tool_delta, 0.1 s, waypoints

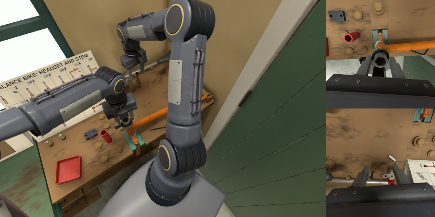R -130 551 568, 0 100 0, -74 0 -68, 58. L -154 556 313, 0 100 0, 90 0 43, 44. Base. Camera 1513, 0 84 55, 100 0 0

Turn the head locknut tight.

R500500500500500500500 L500500500500500402500 B500500500
